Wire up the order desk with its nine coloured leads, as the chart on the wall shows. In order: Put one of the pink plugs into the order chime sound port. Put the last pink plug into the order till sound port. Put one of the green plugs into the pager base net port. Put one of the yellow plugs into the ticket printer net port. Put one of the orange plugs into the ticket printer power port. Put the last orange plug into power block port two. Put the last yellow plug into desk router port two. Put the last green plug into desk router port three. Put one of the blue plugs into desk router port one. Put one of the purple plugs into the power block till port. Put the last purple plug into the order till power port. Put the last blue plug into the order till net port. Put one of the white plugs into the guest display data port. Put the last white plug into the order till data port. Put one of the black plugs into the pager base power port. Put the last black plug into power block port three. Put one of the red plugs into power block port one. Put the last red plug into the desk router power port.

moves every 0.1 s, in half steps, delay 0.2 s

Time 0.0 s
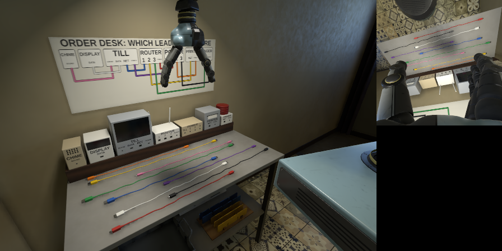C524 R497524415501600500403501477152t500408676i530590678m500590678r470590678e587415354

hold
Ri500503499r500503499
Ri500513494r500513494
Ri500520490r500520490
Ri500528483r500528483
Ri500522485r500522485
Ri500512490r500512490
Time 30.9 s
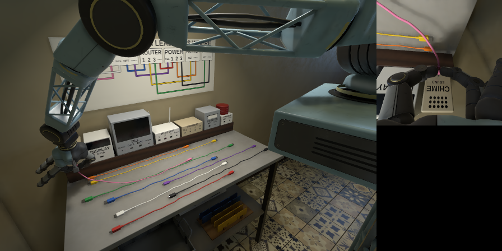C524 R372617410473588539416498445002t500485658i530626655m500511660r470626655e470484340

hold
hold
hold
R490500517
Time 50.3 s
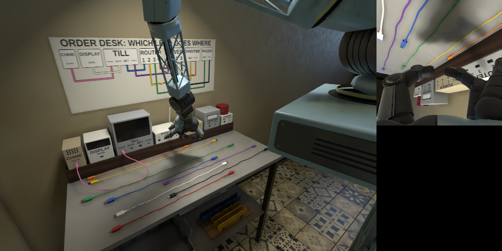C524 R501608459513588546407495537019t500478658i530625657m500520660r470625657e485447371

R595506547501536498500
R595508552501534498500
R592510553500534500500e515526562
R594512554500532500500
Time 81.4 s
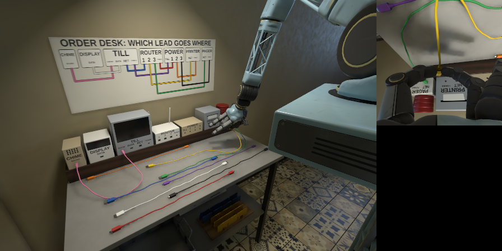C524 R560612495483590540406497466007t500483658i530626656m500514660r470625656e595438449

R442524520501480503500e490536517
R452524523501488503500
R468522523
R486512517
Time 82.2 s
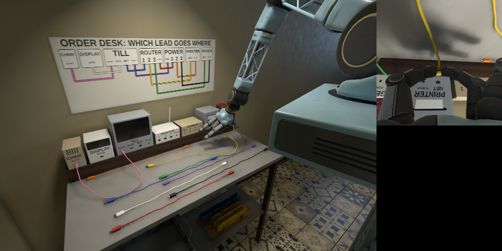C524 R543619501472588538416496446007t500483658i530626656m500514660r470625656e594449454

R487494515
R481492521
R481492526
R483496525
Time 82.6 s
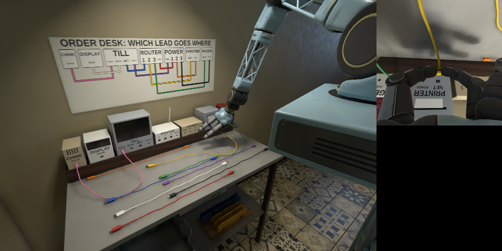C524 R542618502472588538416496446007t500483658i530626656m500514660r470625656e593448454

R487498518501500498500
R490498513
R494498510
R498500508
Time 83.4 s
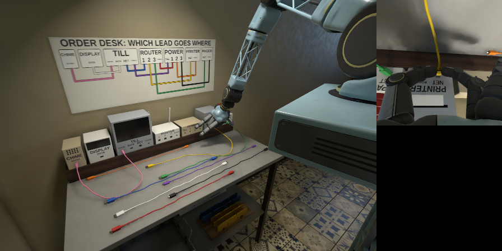C524 R538617509472588538416497446007t500483658i530626656m500514660r470625656e588449454

hold
hold
R487500518
R479498532
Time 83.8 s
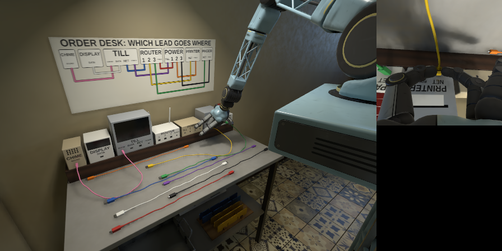C524 R537617510472588538416497446008t500483658i530626656m500514660r470625656e587449454

R482498527
hold
R491498516r500504495
Rr500505494
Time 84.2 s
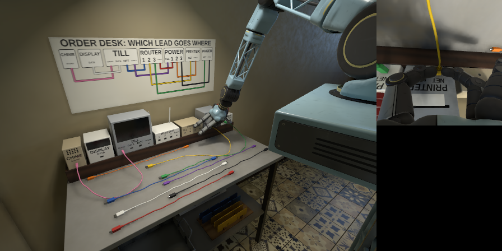C524 R536617513472588538416497446008t500483657i530626656m500514660r470626656e585450455

Rt500513492m500478487r500501499
R493498512t500505497m500492496r500502498
R494498510t500499500m500499500r500501500
R496498507m500501500
R499498502500500500500t500499500
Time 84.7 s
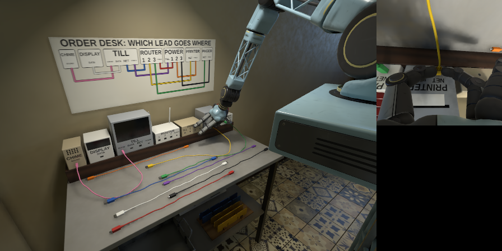C524 R535617513472588538416497446008t500483657i530626656m500514660r470625656e586450455

R505492491t500499500m500501500r500498502
R511480481t500498500m500501500r500499501
R526464455e532460484
R529456434t500499501m500501500r500501500e541448477
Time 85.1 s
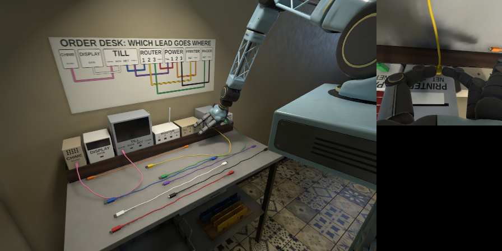C524 R536616512472588538416497445011t500482657i530626656m500516660r470625656e586449454

R496466431499498502500i500499501e509460480
R445486439498494503500e469482489
R409504453497492505500r500499501
R400508466497492505500
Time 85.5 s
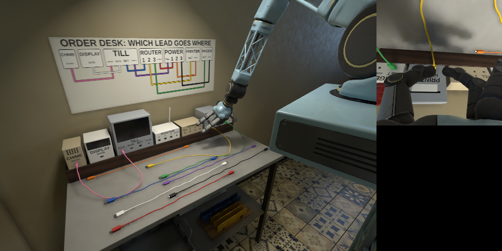C524 R537609499471588538417496445013t500480658i530625656m500517660r470626656e591440450

R400512473497492505500
R399516475497494505500
R400524477498494503500e440532505
R406532479500494504500e443540507
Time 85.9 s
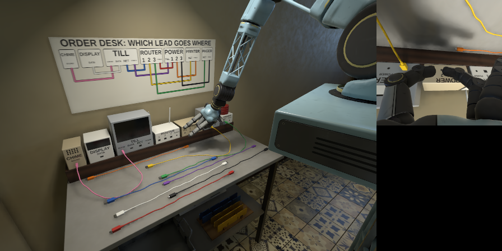C524 R516611492466587535420492440013t500480658i530625657m500517660r470625657e579442450

R421544480500494504500e448548510
R440552484e455554511
R461550492
R480540498
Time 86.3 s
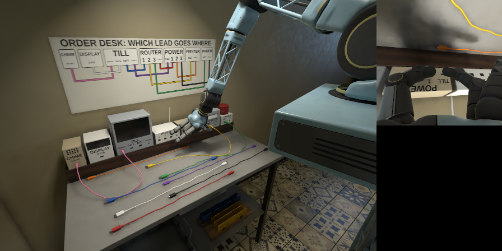C524 R498619487462587532423490437013t500480658i530625657m500517660r470625657e566450451

R495522501
hold
hold
hold
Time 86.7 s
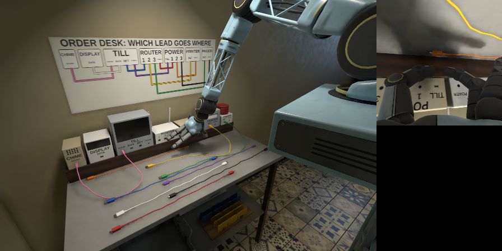C524 R494626487462587532423490437013t500480658i530625657m500517660r470625657e561458453

R505498491497508498500
R511496481496516495500
R515494470494524490500
R523494465491532488500
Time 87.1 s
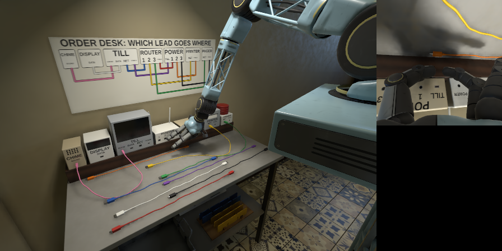C524 R494625486464587532421489440013t500480658i530625657m500517660r470625657e560458453

R522494462489536487500
R523494465489536487500
R520494465489534487500e413470439
R520496465488534489500e412478436
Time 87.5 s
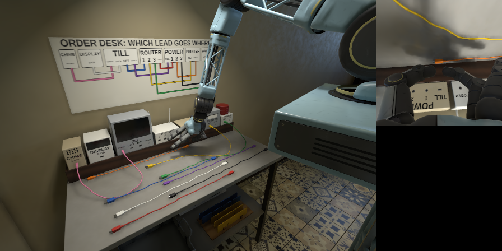C524 R499624479478592533409492460013t500480658i530625657m500517660r470625657e545451444

R521498468487536490500e406482428
R517496470485536489500e401488420
R515496474485532489500
R512496479489530491500
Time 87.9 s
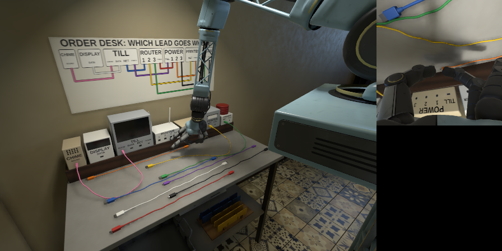C524 R504624472492596529401496485013t500480658i530625657m500517660r470625657e529446432

R512498479488530493500e394516403
R512498479485532494500e405524409
R514498480485534494500e418530418
R514498483485534494500e434534434
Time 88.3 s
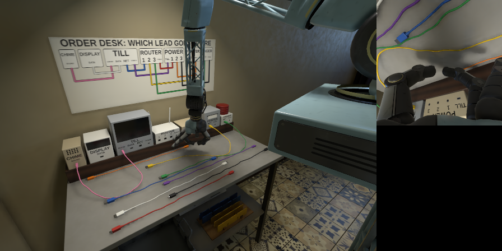C524 R507623466502598520400501508013t500480658i530625657m500517660r470625657e511446416

R512500484484534496500e451534453
R512500486483534497500e466530471
R510500490483534497500e479528488
R510502494482534499500e493524505
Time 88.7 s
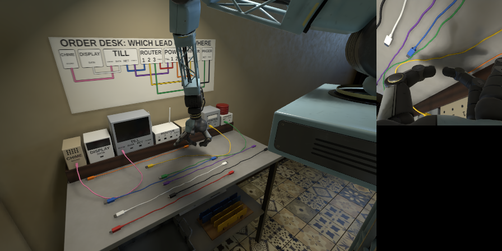C524 R510623462508599507406506533013t500480658i530625657m500517660r470625657e497452403

R510506494483534502500e500524516
R509508496483534502500e507524525
R504518500486526501500e508530530
R499530509490518501500e506536529
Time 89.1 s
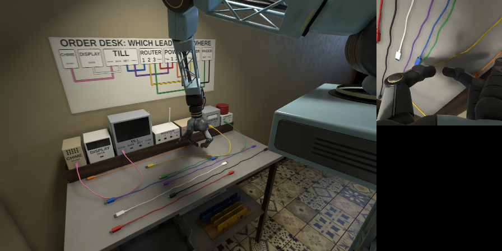C524 R512623461509599492417511554013t500480658i530625657m500517660r470625657e495457403

R499536511e504536525
R497532510499502502500e502530517
R496526507e500524512
R498522503e501518510
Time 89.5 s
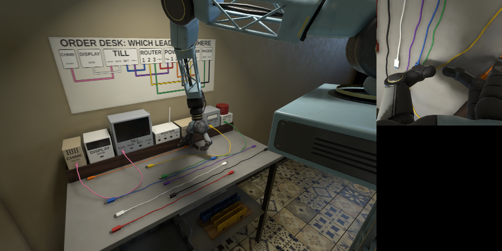C524 R512630462507599485423515563013t500480658i530625657m500517660r470625657e496464408

R499518502e500514507
R500512500e500510504
R500506500r500502498
hold
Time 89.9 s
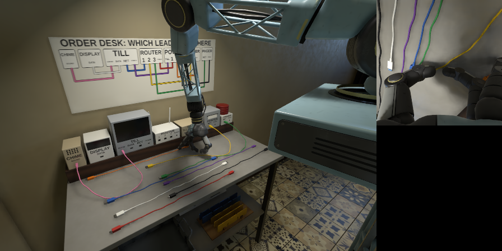C524 R511634463507599486423514563013t500480658i530625657m500517660r470625657e496468410

hold
hold
hold
hold
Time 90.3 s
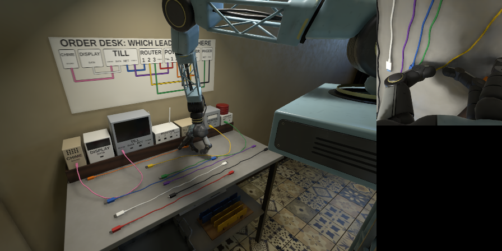C524 R511634463506599486423513563013t500480658i530625657m500517660r470626656e496468411

R500504500
hold
hold
Rr500501499
hold
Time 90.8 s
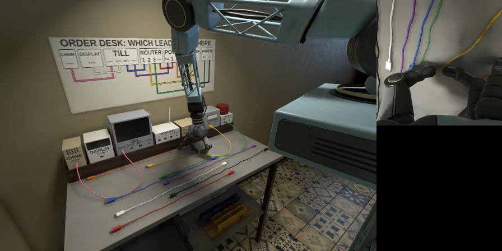C524 R511635463506599487423513563013t500480658i530625657m500517660r470626656e496468411

hold
R501500494r500501498
R509500484r500500498
R517500470r500500499
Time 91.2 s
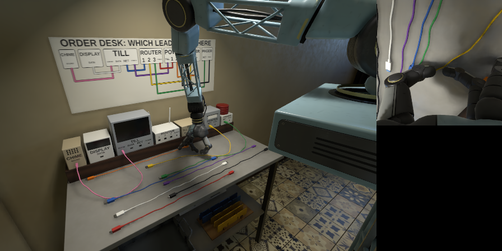C524 R511635463506599487423513563013t500480658i530625657m500517660r470626655e496468411

R525500457497500498500r500499500
R528502451r500498500e502488497
R531502451r500501498e501484494
R530502452r500502497e502486497
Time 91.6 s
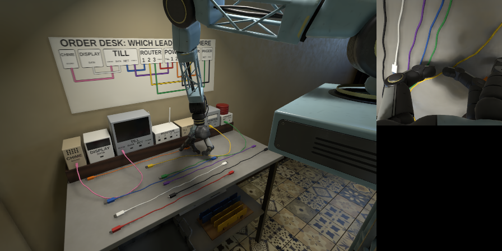C524 R514634457506599486423513563013t500480658i530625657m500517660r470625656e497465411

R530502452r500503495e504488500
R530500452r500504495e504488500
R529500450497502498500r500505494
R531500451r500506493
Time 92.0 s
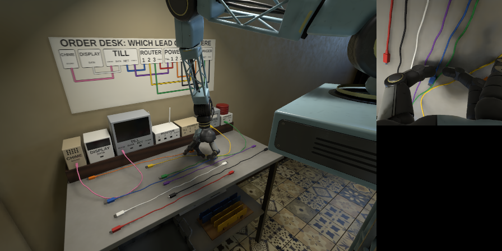C524 R520634447506599487423513563013t500480658i530625657m500517660r470625657e499461411

R530502452r500506492
R528500456497500498500r500505493
R524500458r500506492
R519500467r500507491e505496503
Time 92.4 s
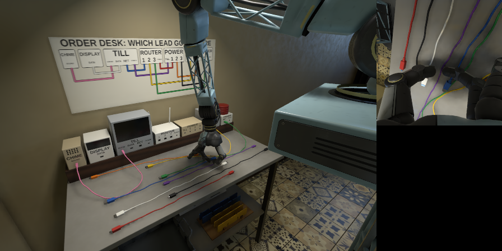C524 R526634437506599486424514563013t500480658i530625657m500517660r470627655e503457414

R515500478r500503496e499498497
R504500493r500500501e496502495
R496500507r500498502e492504493
R491500516r500498502e489508491
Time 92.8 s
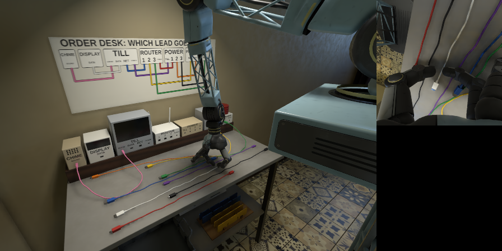C524 R530634430506599485424515563013t500480658i530625657m500517660r470629652e505455416

R491498516r500497502e491508492
R494492510e493498492
R497482505e497490489
R497464505e497472477
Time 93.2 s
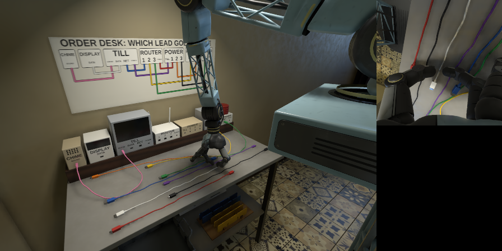C524 R529634432507599485424515563013t500480658i530625657m500517660r470626656e504456414

R491448511503502499500e491460463
R480442523513508494500r500500501e477456439
R472448532523514488500e458468416
R466464536529516486500r500500501e440494399
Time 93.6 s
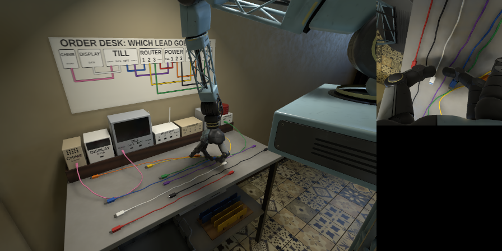C524 R528627434506599485424514564013t500480658i530625657m500517660r470624657e503450410

R465478537530516485500e431518391
R466490538530516485500e428538392
R465494540531516483500r500501499e429554390
R463498541530516480500e428576380
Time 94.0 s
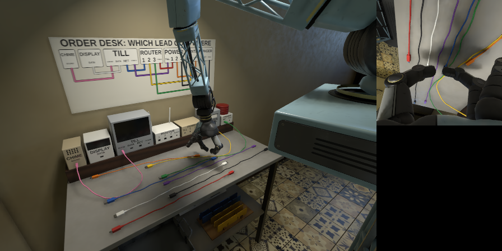C524 R522619442515599502433509574013t500480658i530625657m500517660r470624658e492448391

R461502540530514480500e432596378
R460508542527512481500e443604394
R462514543524510482500e458602421
R473524535517506487500e475580456
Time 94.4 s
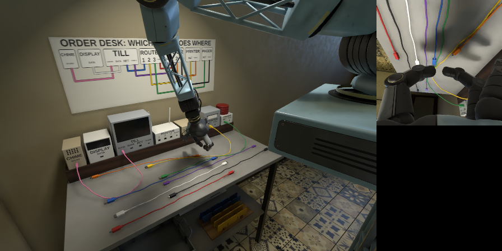C524 R515618451529594519443501582013t500480658i530625657m500517660r470623658e478462368

R483530522511502493500e486560480
R494522510
hold
hold
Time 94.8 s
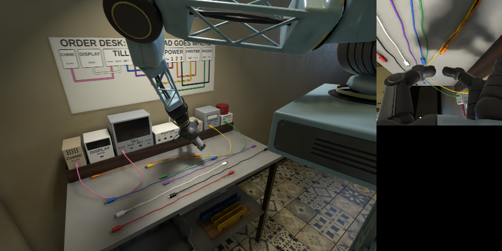C524 R509622458539588528448496585013t500480658i530625657m500517660r470623658e472479358

R501500498500500500500
R500500500
hold
R502502501500502500500t500499500m500502500
R498512503500512500500
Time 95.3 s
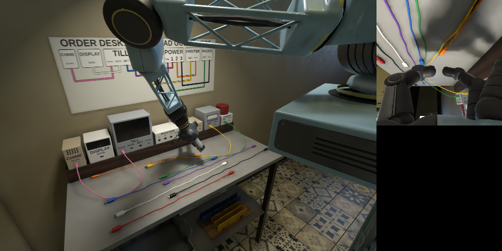C524 R509623458539587529448495585013t500480658i530625657m500517660r470623658e472480357

R495520509502524501500
R491524511502532501500
R494526510500536500500
R494524510500536500500
